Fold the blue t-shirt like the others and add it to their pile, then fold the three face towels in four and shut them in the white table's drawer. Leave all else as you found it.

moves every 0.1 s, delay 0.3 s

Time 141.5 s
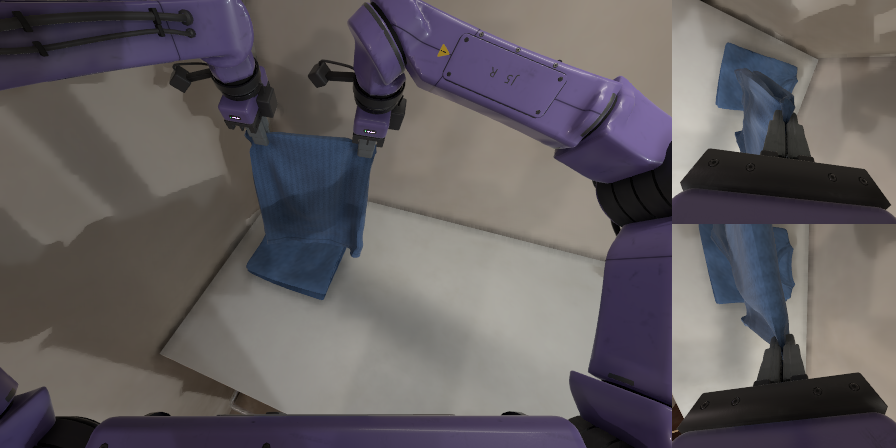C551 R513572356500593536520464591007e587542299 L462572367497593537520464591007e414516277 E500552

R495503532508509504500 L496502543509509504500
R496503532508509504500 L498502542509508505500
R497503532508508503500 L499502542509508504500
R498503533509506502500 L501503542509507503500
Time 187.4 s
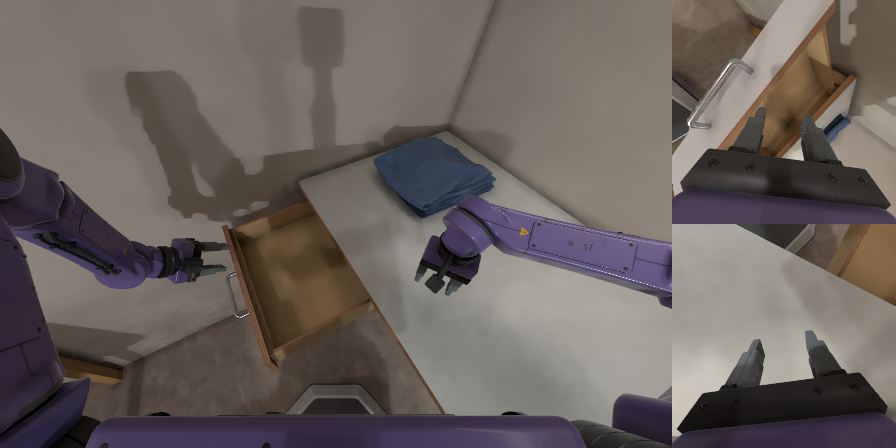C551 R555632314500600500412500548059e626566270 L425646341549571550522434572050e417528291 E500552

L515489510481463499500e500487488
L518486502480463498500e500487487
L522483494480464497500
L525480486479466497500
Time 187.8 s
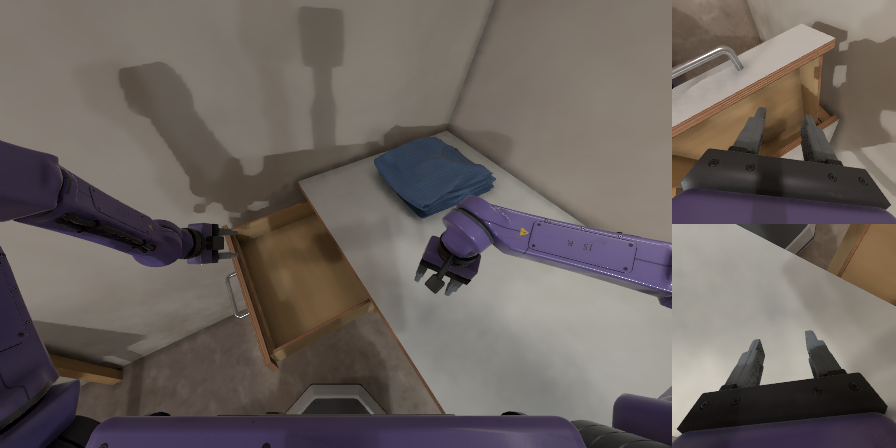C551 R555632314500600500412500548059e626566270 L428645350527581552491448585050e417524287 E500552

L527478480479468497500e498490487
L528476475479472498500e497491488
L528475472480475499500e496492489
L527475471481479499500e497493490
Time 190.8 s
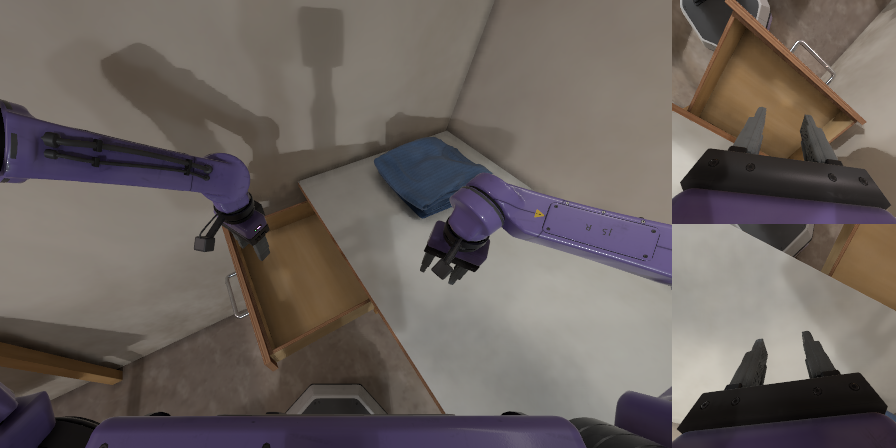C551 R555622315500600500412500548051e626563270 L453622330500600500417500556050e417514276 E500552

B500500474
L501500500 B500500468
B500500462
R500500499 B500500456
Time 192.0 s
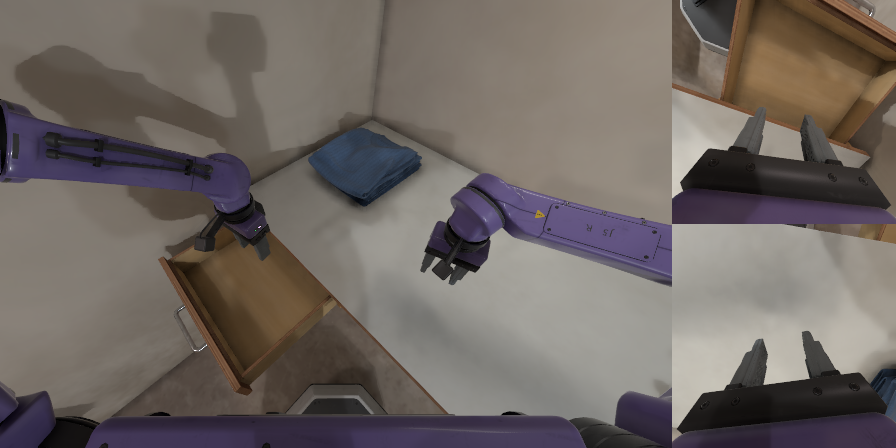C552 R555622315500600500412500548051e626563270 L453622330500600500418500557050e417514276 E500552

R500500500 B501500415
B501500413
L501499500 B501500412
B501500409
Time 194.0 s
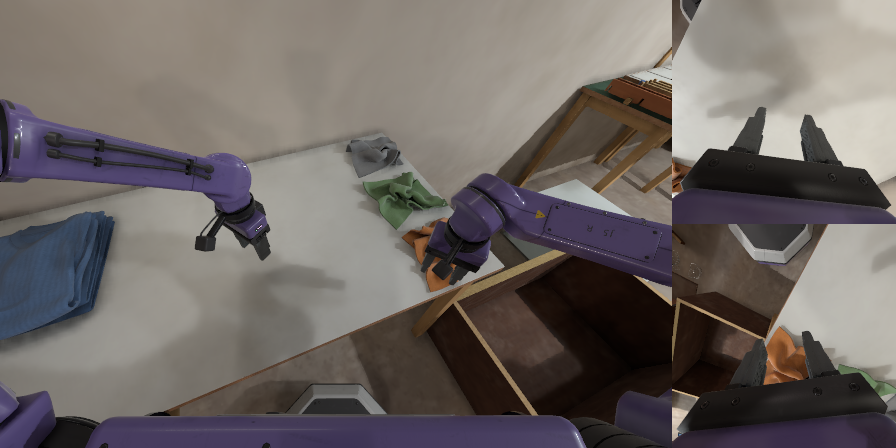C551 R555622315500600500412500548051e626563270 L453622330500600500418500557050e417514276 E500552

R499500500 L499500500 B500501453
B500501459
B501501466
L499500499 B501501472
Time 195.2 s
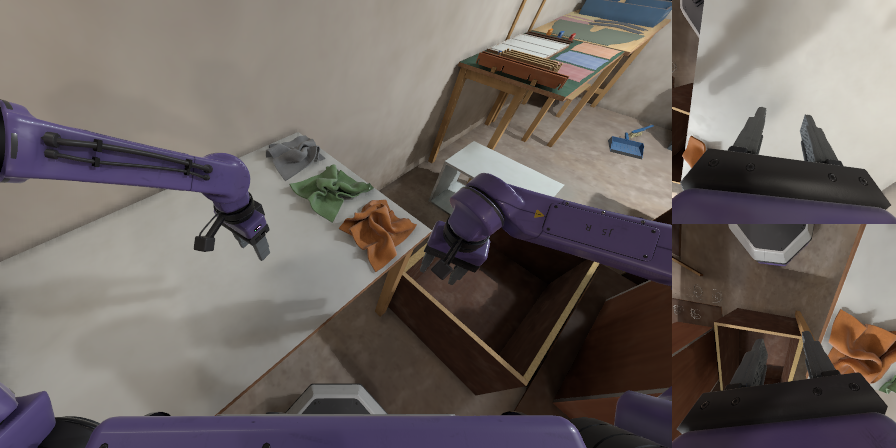C551 R555622315500600500412500548051e626563270 L453622330500600500417500556050e416514276 E500552

hold
R503500507500501500500 L510500503500501500500
R506500516500502500497 L521500506500502500500
R511500529500503500500 L538500510500503500500
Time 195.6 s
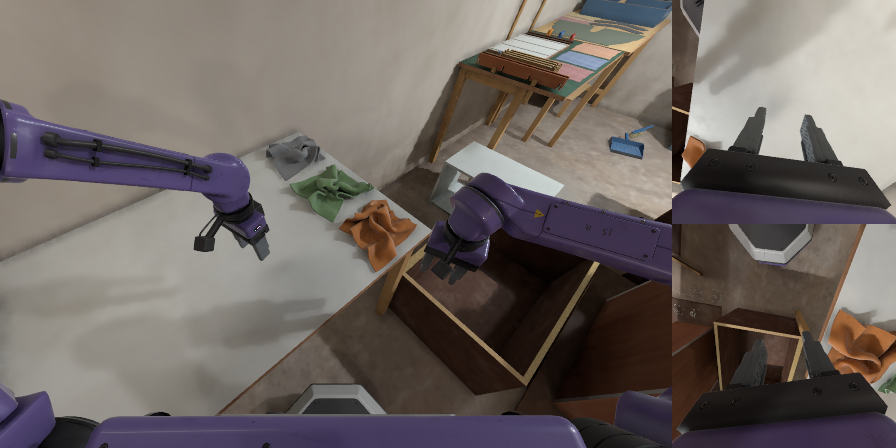C551 R555622315500600500412500548051e626563270 L453622330500600500417500556050e417514276 E500552

R514501539500504500500 L549501513500504500497
R514502544500505500500 L557502514500505500500
R512503546500506500500 L559502514500505499500
R509503546500506500500 L559503513501506499500
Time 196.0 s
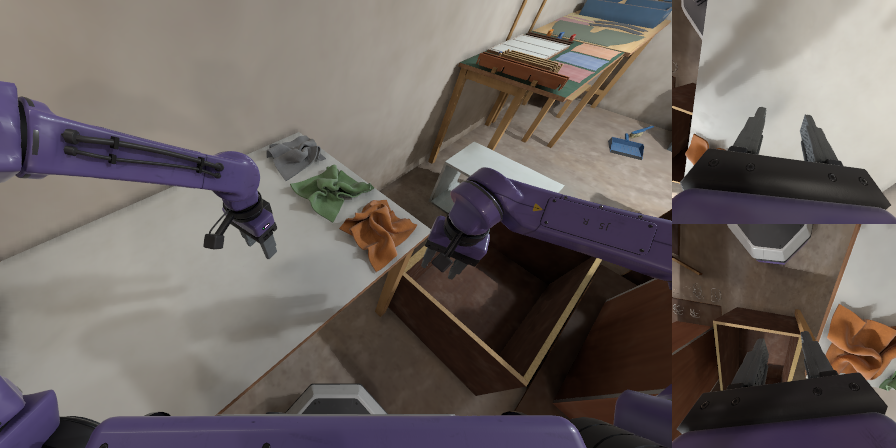C551 R557622319500600500413500549048e625562271 L458622332500600500418500557050e421514279 E500552

R507503546501506500500 L558503511501506499500e535515519
R505504545501505500497 L558504510501506499500
R503504544501505500500 L557505509500505499500
R501506544501506500500 L556506508501505498497
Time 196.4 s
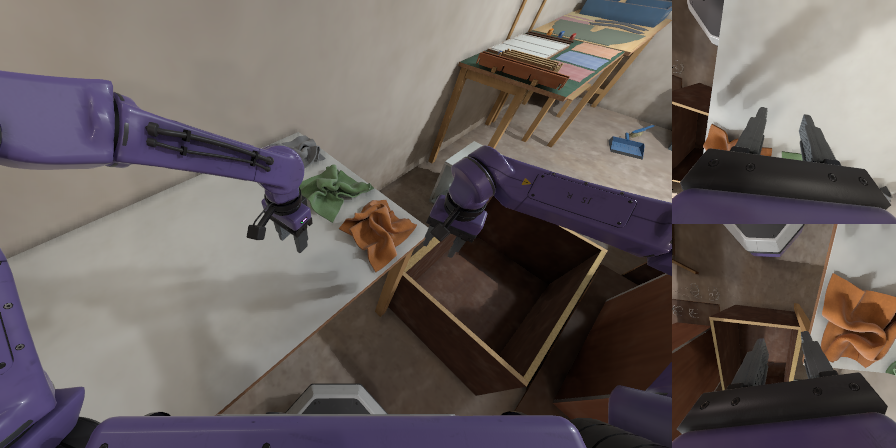C551 R561623334500600499416501554048e621561277 L477623336499600500422500562047e433517285 E500552

R498508543501506500500 L555508507502506497500
R495513543501507500500e475509527 L555513506504507496500
R493519543501506500500 L554519505506507495500
R490526544501507500497 L553525503507507494500
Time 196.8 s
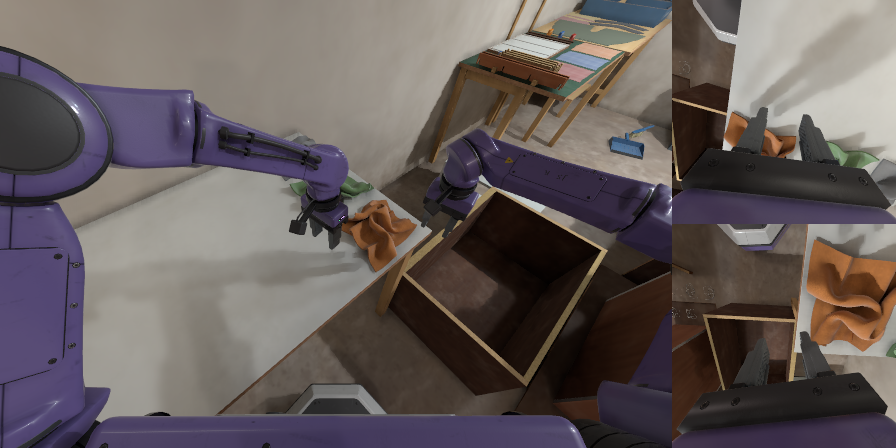C551 R562624349500600499419500559045e615561285 L496624339500600500426500567044e445523291 E500552

R489530543501506500500 L551529502507506493500
R488528536501506500500 L544528501505506494500e520526510
R490522528501504500500 L534523501504504495500e512524510
R493514517501503500500 L520514500503503496500e504517509
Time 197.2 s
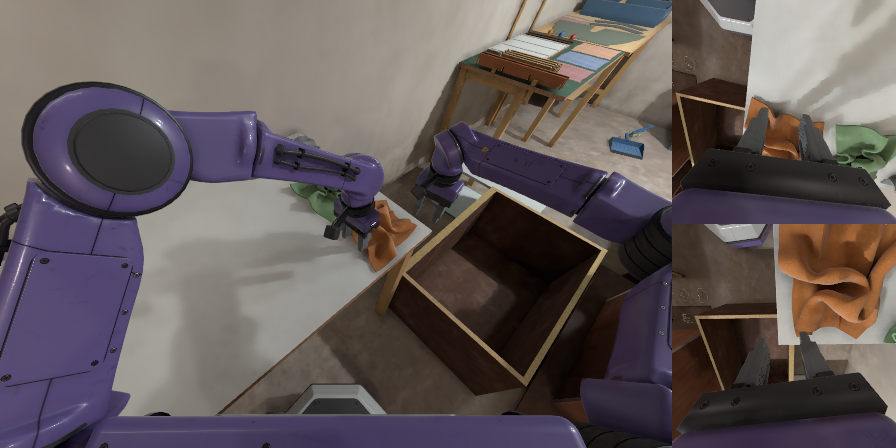C551 R560630363500600499424500565042e606564294 L514630341504600505431500573044e456530294 E500552

L509506500
hold
hold
hold
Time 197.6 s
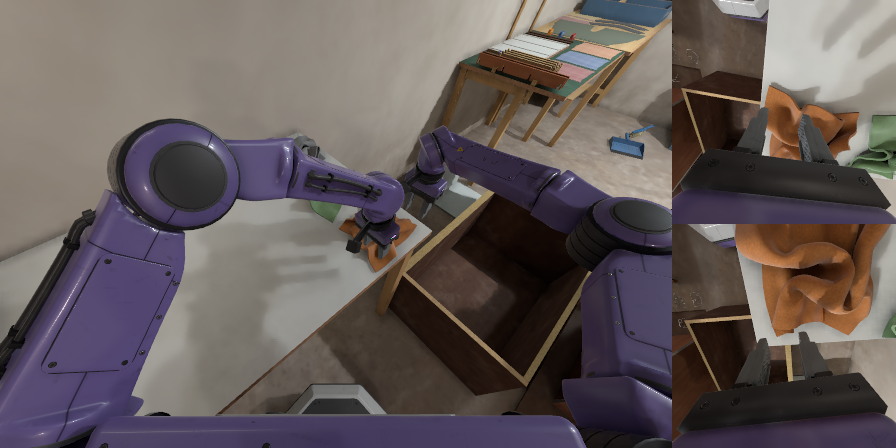C552 R557638373500600499428500569042e596569301 L526638341510599509435500576044e462538296 E500552

hold
R500499497500503500500 L495499502501503501500
R500498493500507500500 L490497503502506502500
R500496488500512500500 L483494505503511503500
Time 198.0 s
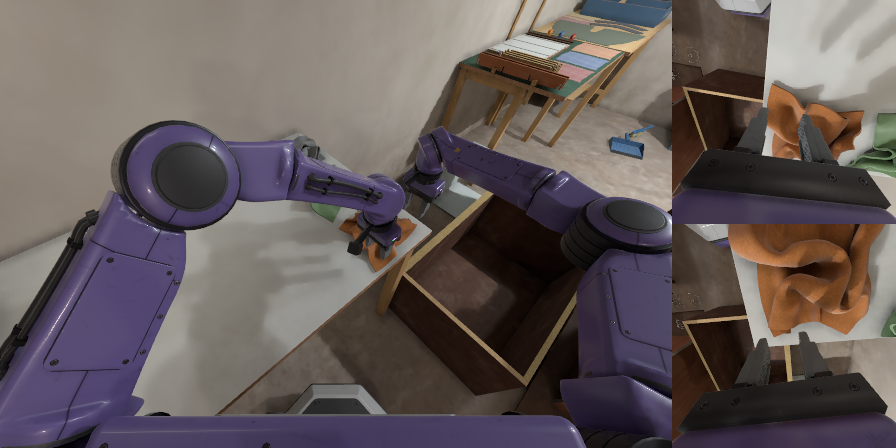C551 R557638374500600500428500570042e596569301 L527638341512599510436500577044e462538297 E500552

R501496484500516500500 L477492506504515503500
R500496481500518500500 L474491507504518504500
R499496480500519500500 L473491508504519504500
R498496481500520500500 L474491509504519504500
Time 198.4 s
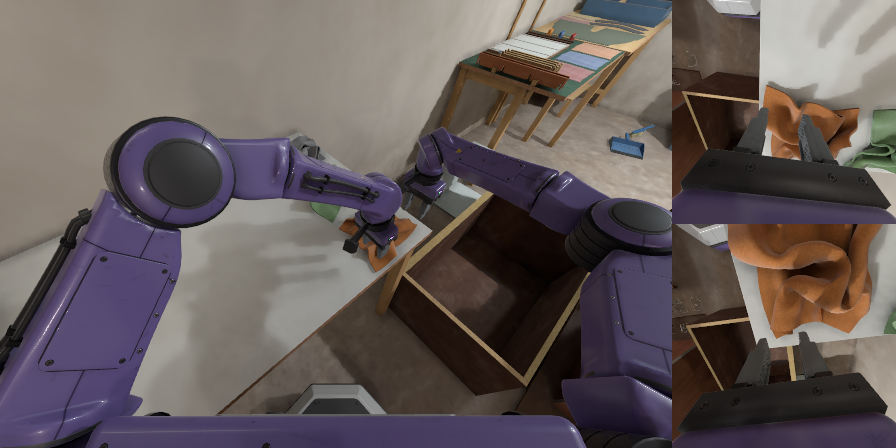C551 R557638372500600500433500574042e598569300 L525637342511599511440498580044e460537297 E500552

R498497482500520500500 L475492509504519504500
R496498482500520500500 L476493510505519504500
R495499483500519500500 L477495511505519504500
R493499485499519500500 L478496512505519504500
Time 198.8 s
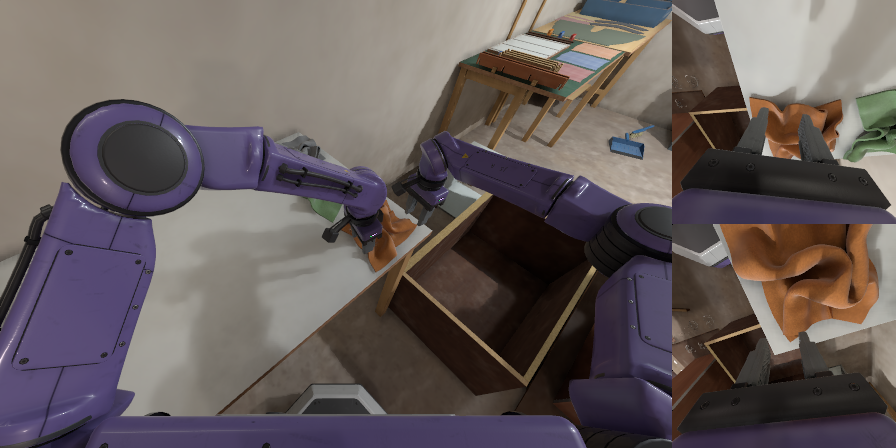C551 R557636366500600500450500587042e603568297 L516634344509599513458492591044e453534297 E500552

R491499486499520500500 L479497513504519504500
R488500487499520500500 L480498514503518504500e480505505
R487500487500520500500 L480499516503516504497e481508506
R485501487500520500500 L480500518503515504500
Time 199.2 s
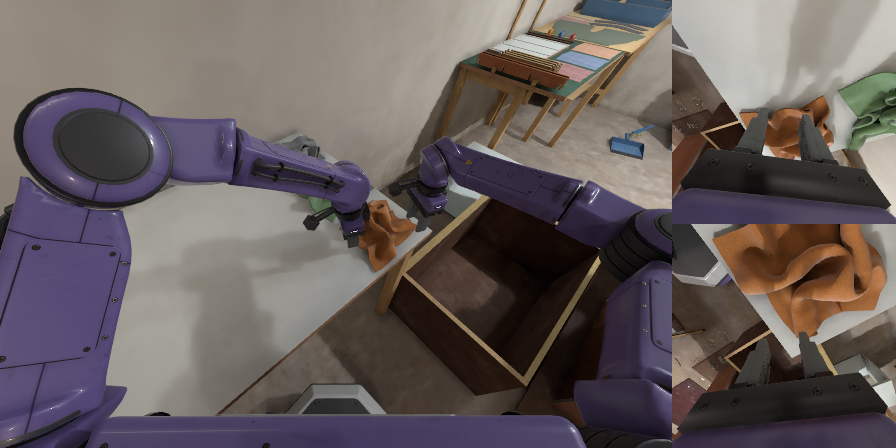C551 R555636361500600501471499596042e606568295 L508632348508598517480485597044e447532298 E500552

R484501486500520500500 L480500519503514504500
R482501485500520500500 L480500520502515503500
R481501484500520500500 L479500521502514503500
R479502483500519500500 L479500522502515503500
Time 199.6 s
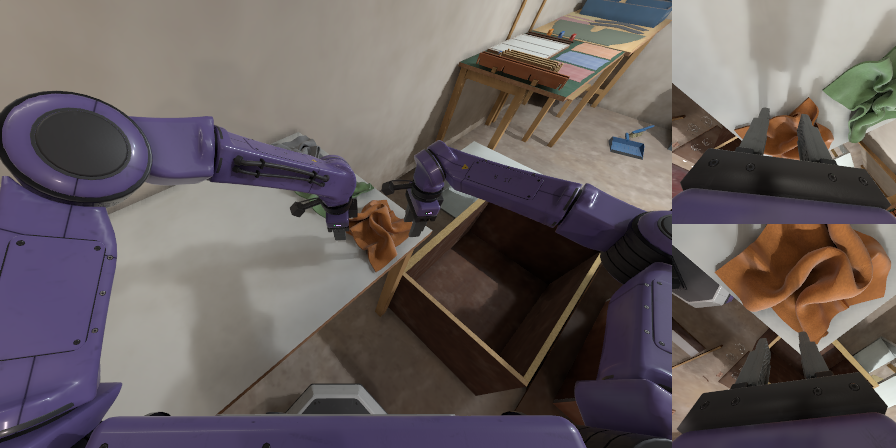C551 R551636356500600500494500600042e607568294 L502632353508598519500481598041e440534300 E500552

R479502483500519500500e497508503 L479500522503514503500
R480503482500520500500 L479500521503514503500
R480504483500520500500 L480500520503514504500
R481505484500520500500 L481500519502514504500
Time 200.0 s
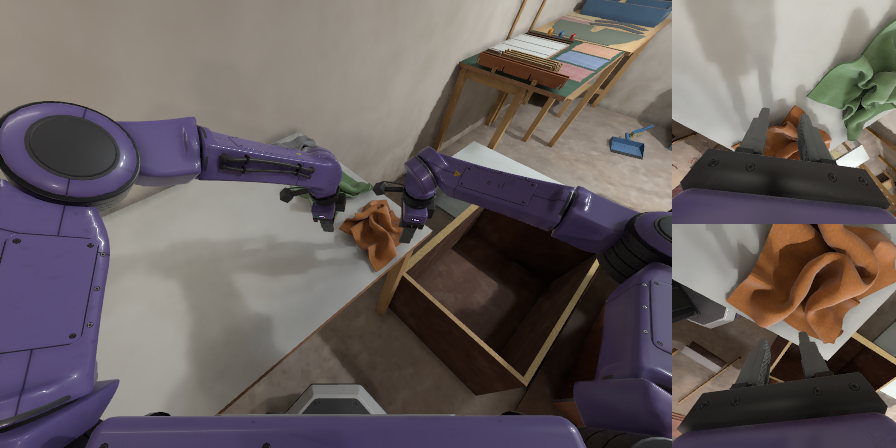C551 R545636351500600500517500599042e606569295 L495632360507598520517479596041e435538301 E500552

R482505485500520500500 L483499518502515504500
R484506486499520500500 L484500517502515503500
R486507487499520500500 L486499515503515503500
R488507490500520500500 L489500512502514503500
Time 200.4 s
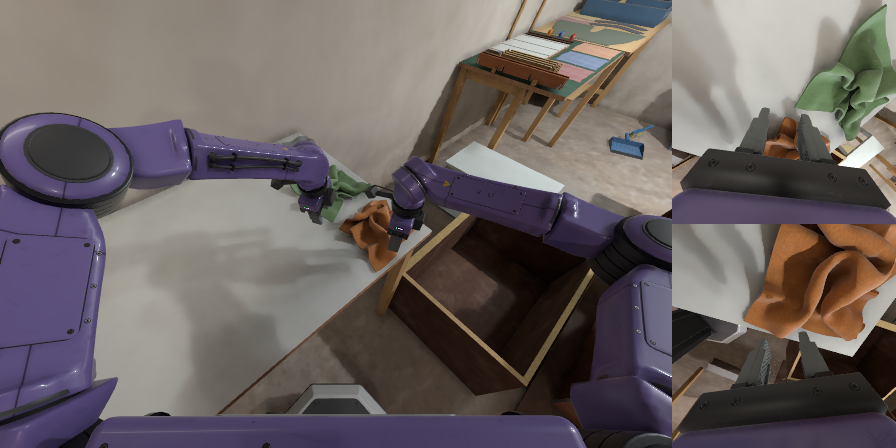C551 R538638346500600500539500592042e605572296 L488632367507597522534477591041e430541303 E500552

R490508492500519500500 L491500509502514503500
R494513495500517500500 L495500506502512503500
R497519497500514500500 L497500503502510502500
R499525499500509500500
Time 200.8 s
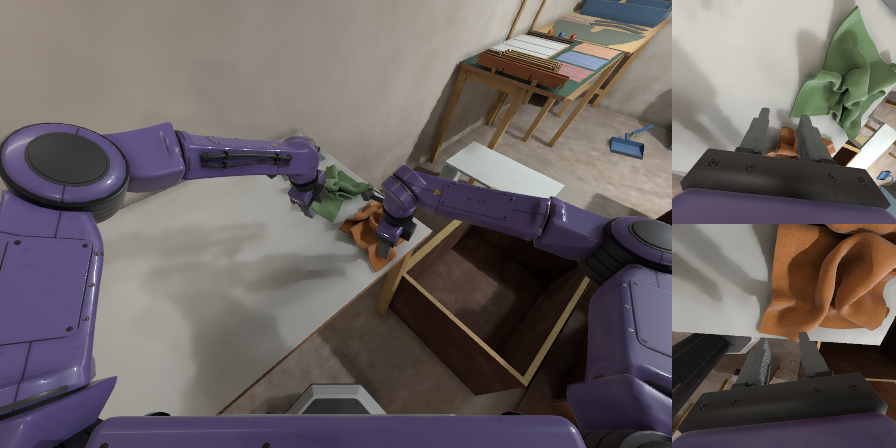C551 R534640341501600500559500581042e603574297 L483632372507597523550477584041e427544304 E500552

R500529499 L500500500501503501500
R500522499 L500500500
hold
hold
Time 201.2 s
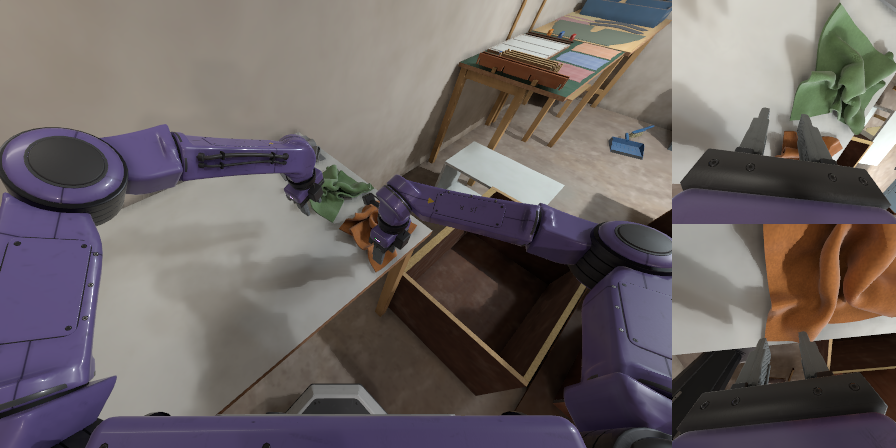C551 R532645340501600500572500569042e602577297 L482632374507597524560477576041e426546304 E500552

hold
R500500500
hold
R499503500
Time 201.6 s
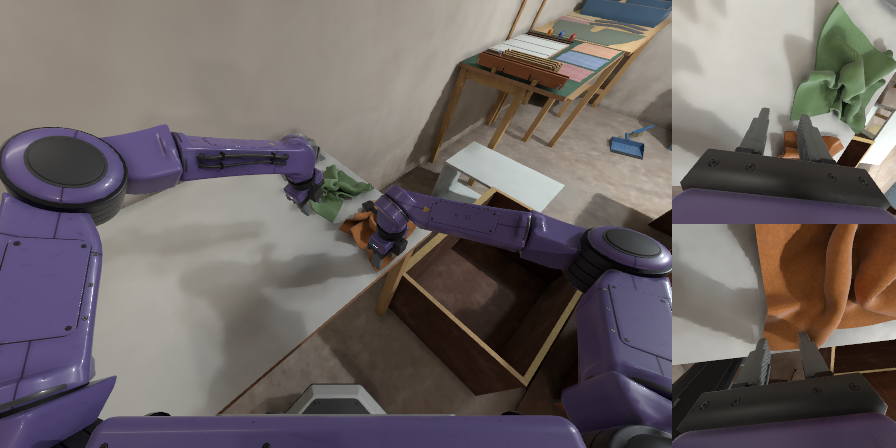C551 R532651340501600499573500568042e602580297 L482632374507597524561477576041e426545304 E500552

R499508500
R498511500
R499509500
R499506500
R500505499500500500497
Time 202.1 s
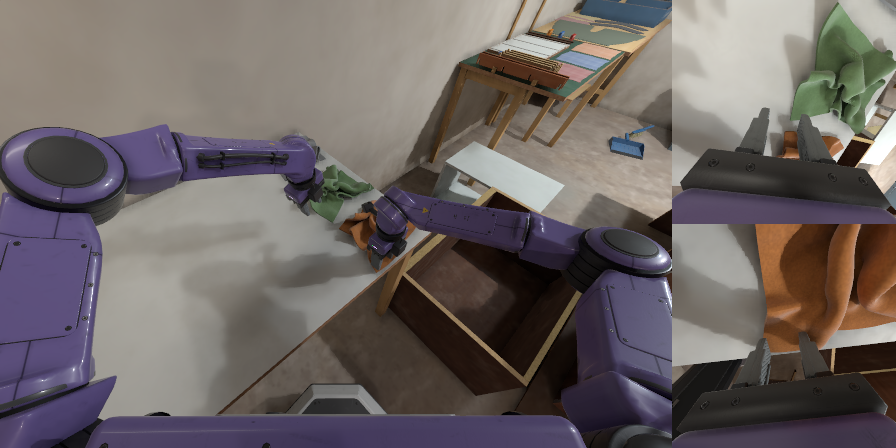C551 R532652340501600499573500568042e602580297 L482632374507597524561477576041e426545304 E500552

R500504500499500501508
R500503499499500501500
hold
hold
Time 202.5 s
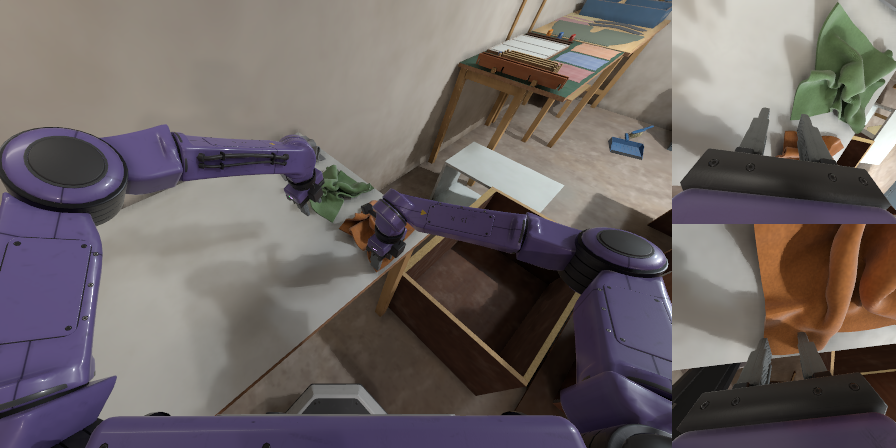C551 R531653341501600501573499568039e601581298 L482632374507597524561477576041e426545304 E500552

R500503499499500500493
hold
hold
hold
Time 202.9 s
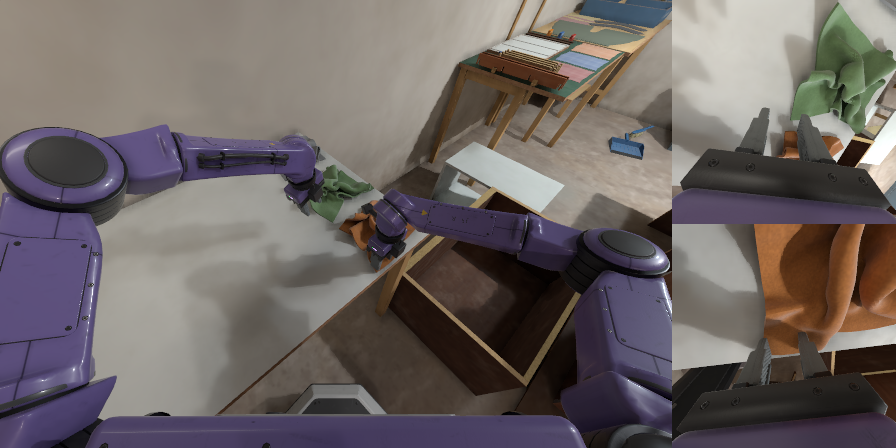C551 R531653340500600501573499568035e602581297 L482632374507597524561477576041e426545304 E500552

R500503499499500500495
hold
hold
hold
R500503499498500501493
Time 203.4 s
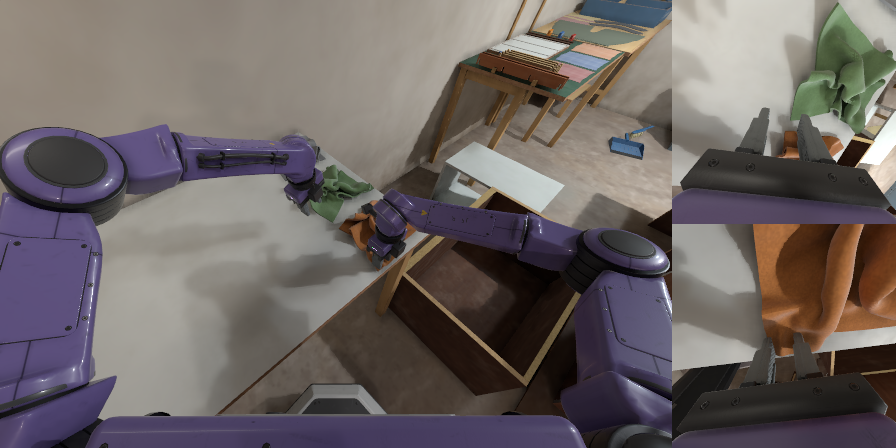C551 R531653340501600501573499568028e601581297 L482632374507597524561477576041e426545304 E500552

hold
hold
hold
R500504499499500500495
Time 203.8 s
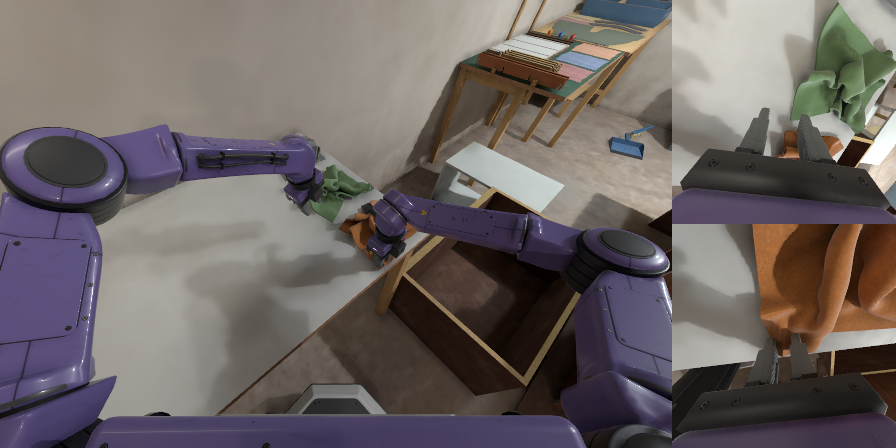C551 R531653340501600501573499568022e601581298 L482632374507597524561477576041e426545304 E500552

hold
R500503499
hold
R500503499499499500494
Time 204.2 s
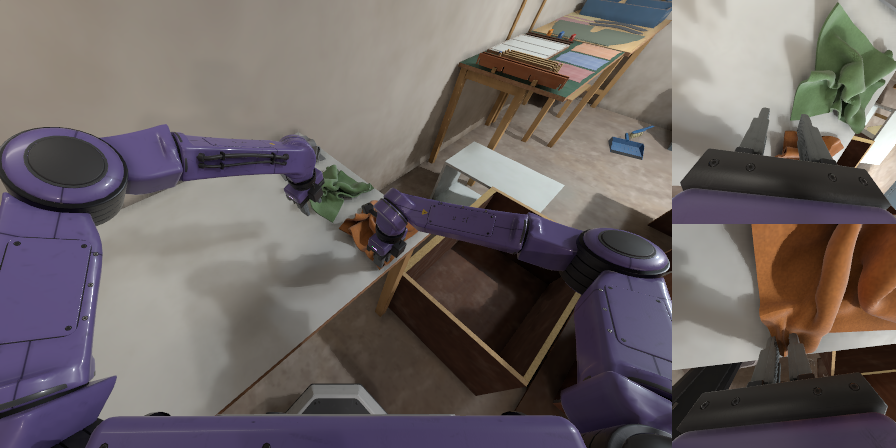C551 R532653340500600500573500568017e602581297 L482632374507597524561477576041e426545304 E500552

hold
hold
hold
R499504499499500500496
hold
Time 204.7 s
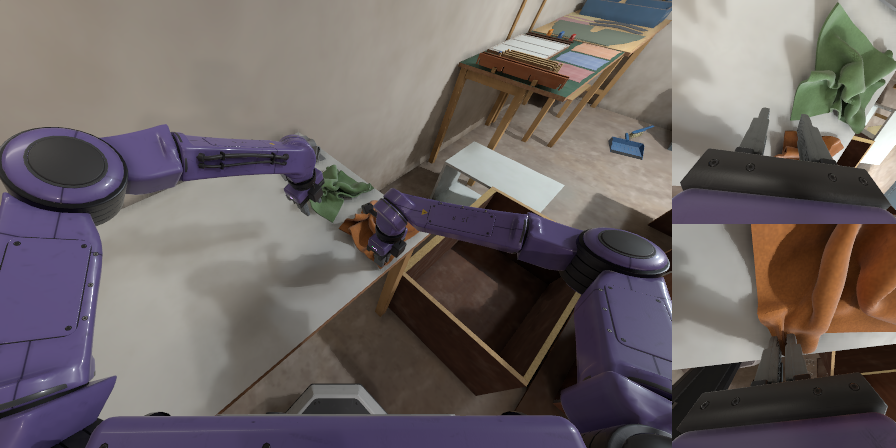C551 R532653340500600500573499568011e601581297 L482632374507597524561477576041e426545304 E500552

R500503499
hold
hold
hold
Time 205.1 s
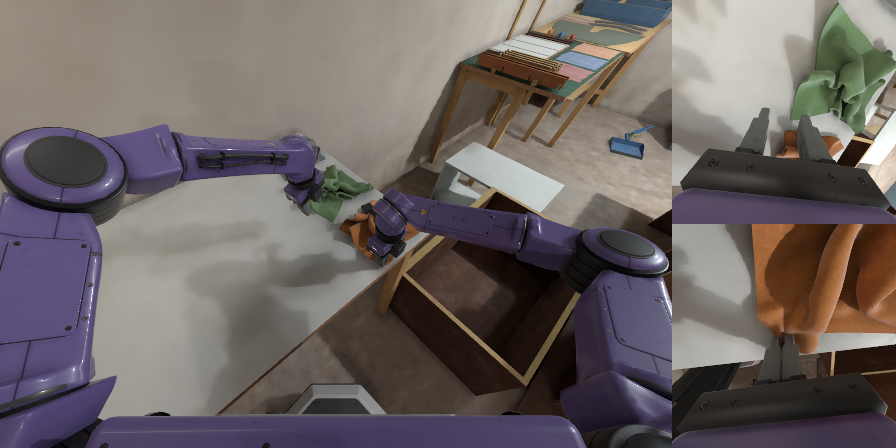C551 R531653340501600500573499568006e601581298 L482632374507597524561477576041e426545304 E500552

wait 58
R499497495 B500500500
R498495490
R496491483500498500500
R494489477500496500500
R492488472500494500500
R492489470499492500500
R491491469499490501500
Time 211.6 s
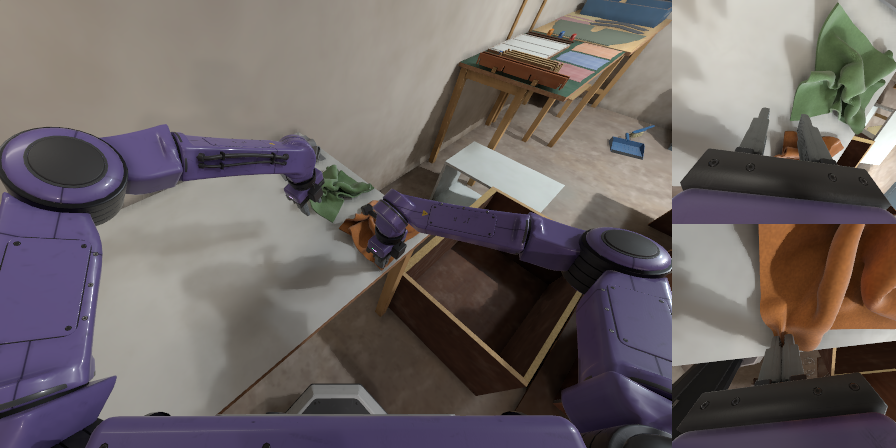C552 R531652337501600500573500569005e602580297 L482632373507597524561477576041e426545304 E500552

R491493468499489501500
R490495466499489500500
R490496465500490500500
R491498469500491500500
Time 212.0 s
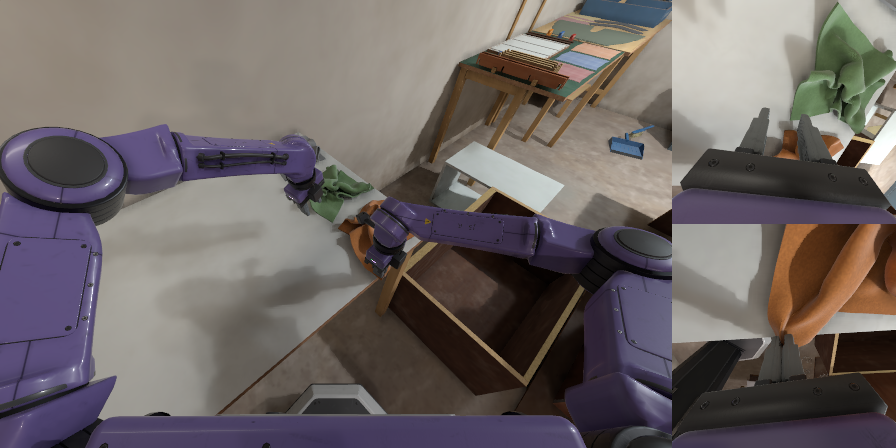C551 R528648328500600500567500575005e604578296 L482632374507597524561477576041e426545304 E500552

R493499475500493500500
R496500485
hold
hold
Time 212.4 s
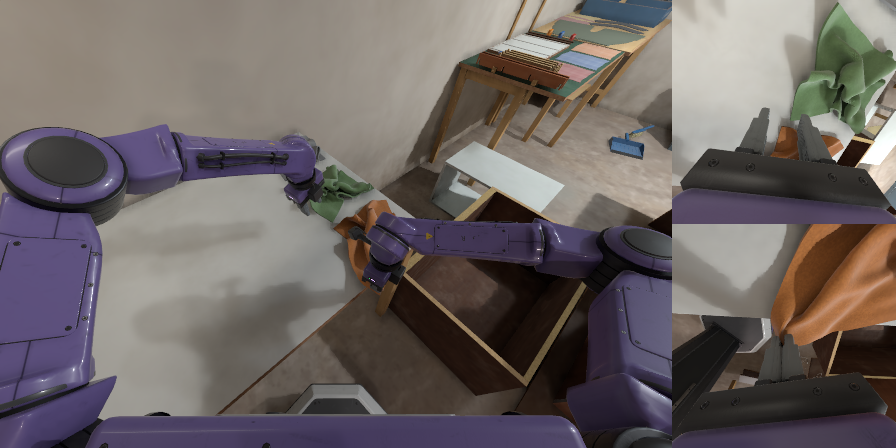C551 R525647317500600500557500582005e605577295 L482632374507597524561477576041e426545304 E500552

hold
hold
L503500500500503501500
L508500500499506502500
L514502501499510505500
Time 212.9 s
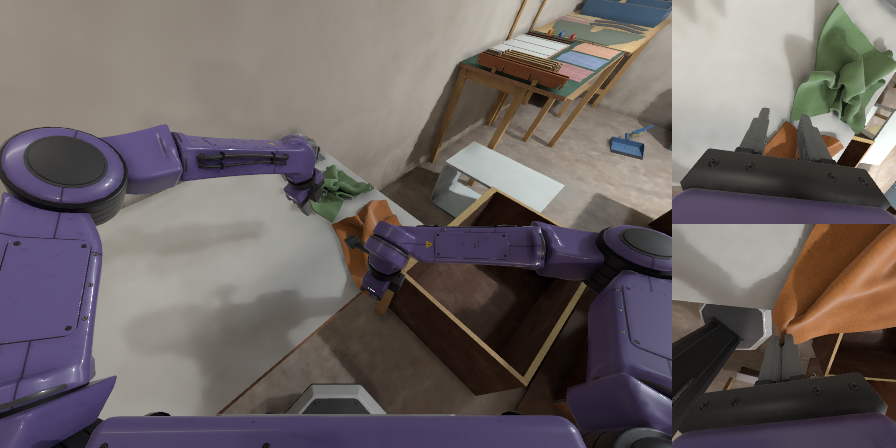C551 R524647313500600500554500584005e605577295 L482632374507597524561477576041e426545304 E500552

L518503501499513507500
L520506501499515508500
L520507500499516508500
L520509500499516508500
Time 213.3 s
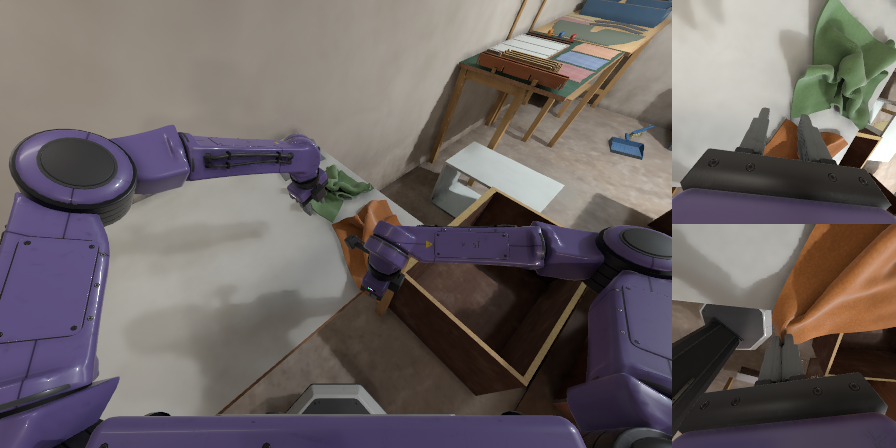C551 R524647313500600500554500584005e605577295 L485632374505597523567479571041e428546305 E500552

L519511500499517508500
L519513500499517508500
L519514499499516508500
L518515498499516508500
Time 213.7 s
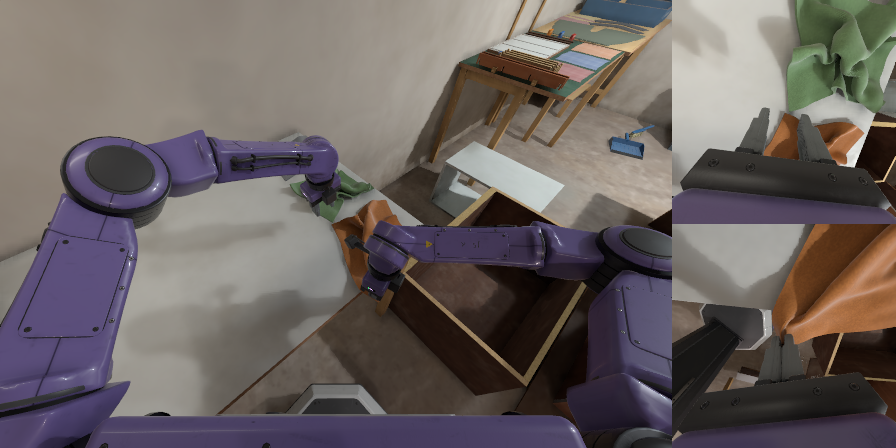C551 R524647313500600500554500584005e605577295 L491635374500598521581487558041e435550306 E500552

L518517498499515508500
L517521498500512506500
L517526498
L513527498
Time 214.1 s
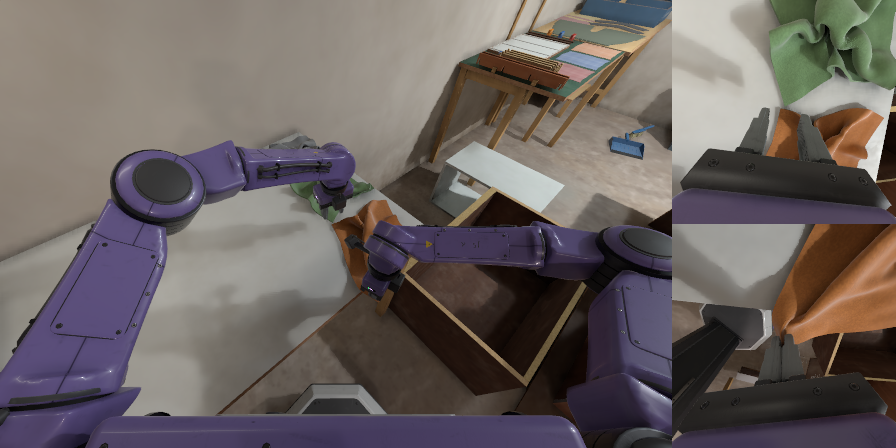C551 R524647313500600500554500584005e605577295 L497640374495598520591496542041e443555308 E500552

L510524498
L506516499
hold
hold
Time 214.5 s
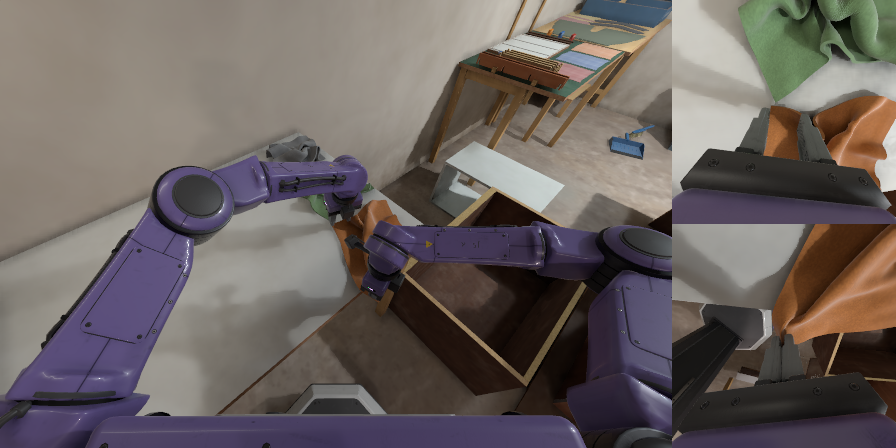C551 R524647313500600500554500584005e605577295 L503648373492598520594501534041e451561308 E500552

hold
L500500500
L500504500
L500508500
L500509499
L500508500
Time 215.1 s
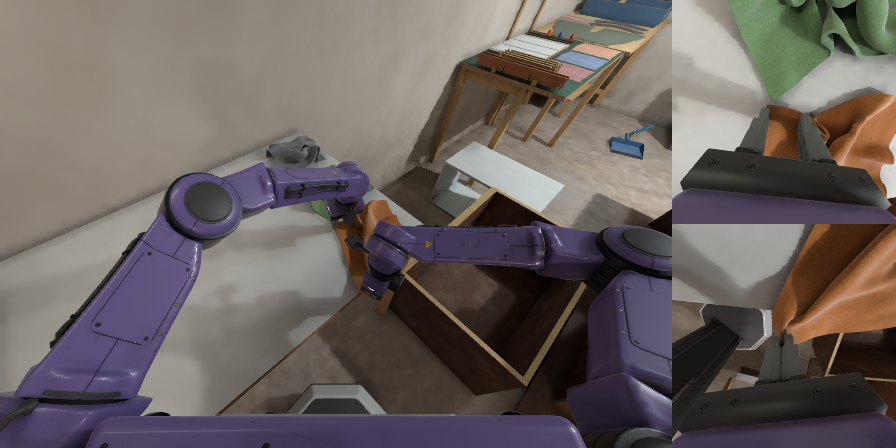C551 R524647313500600500554500584005e605577295 L504651373492598520594500534041e453564308 E500552

L500506500500500500497
L500506499500500500496
hold
L499505499499500500503
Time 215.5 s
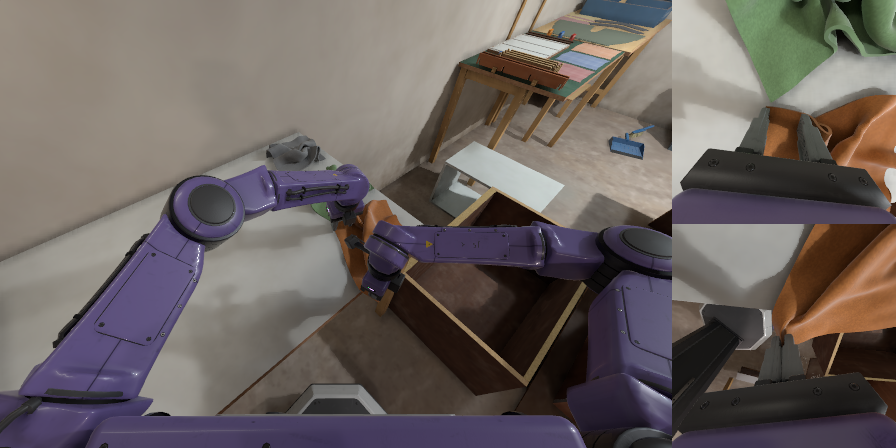C551 R524647313500600500554500584005e605577295 L504653373493598520594500534041e453565308 E500552

hold
L499504499499500500495
hold
hold
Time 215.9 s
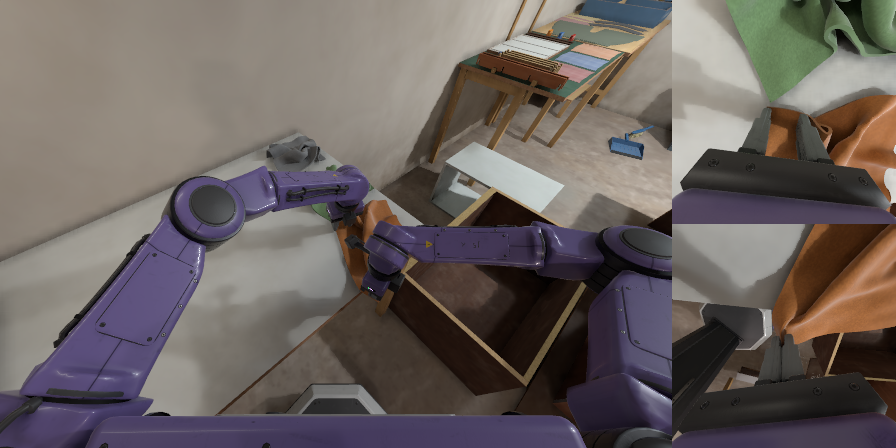C551 R524647314500600500554500584005e605577296 L504653373493598521594500534038e453565308 E500552

hold
L500504500500500501493
hold
L500504500500500501495
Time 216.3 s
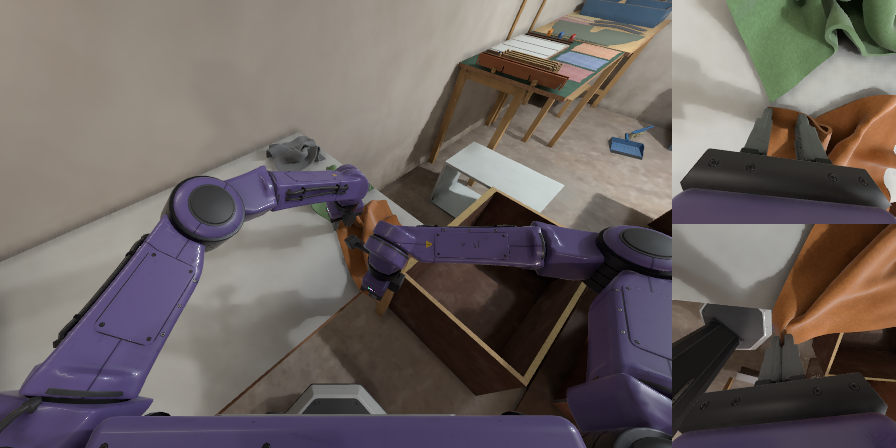C551 R524647314500600500554500584005e605577296 L504653373493598520594499535034e453565308 E500552

hold
L499504500499500500494
hold
L499504500499500500494
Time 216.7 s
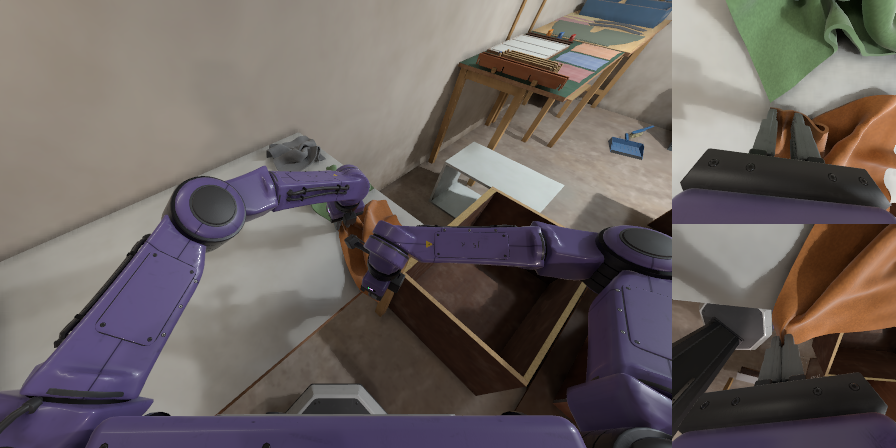C551 R524647314500600500554500584005e605577296 L504653373493598521594500535022e453566308 E500552

hold
L499504500500500500496
hold
L499503500
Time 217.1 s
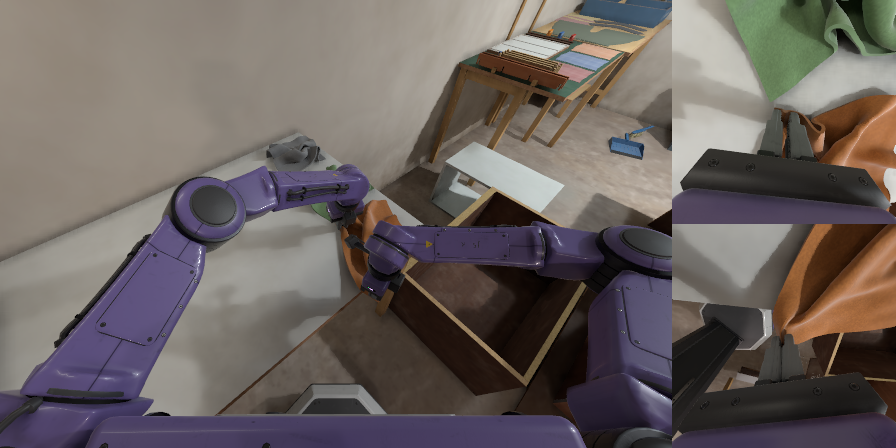C551 R524647314500600500554500584005e605577296 L504653373493598520594500535011e453566308 E500552

hold
L499504500
hold
hold
